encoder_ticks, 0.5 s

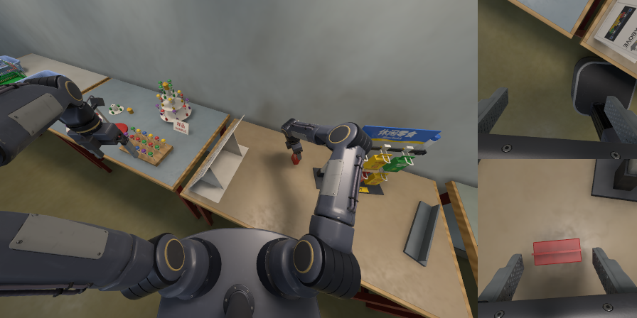R joints 15 67 16 63 -71 64 114, 620 -338 96, 5 -42 -91, -99 -13 1, 78. L joints 18 3 -2 93 -19 78 -17, 371 411 401, 0 0 -100, 0 -100 0, 110. Torso joints 566. Base. Head 0 54. Camera 46 0 830, 58 0 -81, 0 -100 0
2220,2809,2231,2766,1245,2772,3346,78,2253,2082,2025,3106,1831,2930,1854,110,566,0,0,2048,2049,2667

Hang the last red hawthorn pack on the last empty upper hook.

2241,2841,2234,2745,1222,2751,3344,71,2253,2082,2025,3106,1831,2931,1854,110,566,0,0,2048,2050,2667
